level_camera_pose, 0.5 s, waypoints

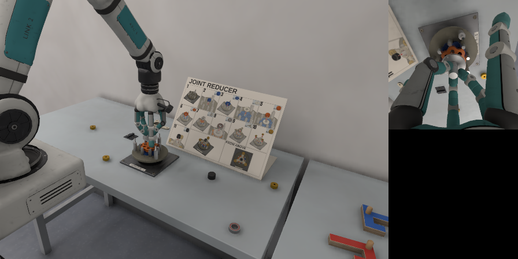R -136 441 883, -1 100 0, -99 -1 12, 13, tips 0 -14 146, 95 -31 143, 9 12 146, -9 12 146, -89 -29 145. Base. Camera 565, 2 43 90, 100 -5 0
R466610471499600500401499512013t500500500i500500500m500500500r500500500l500500500 B500500500

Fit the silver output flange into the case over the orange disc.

R466612471500600500401501512000t500509495i505498497m495493495r505493495
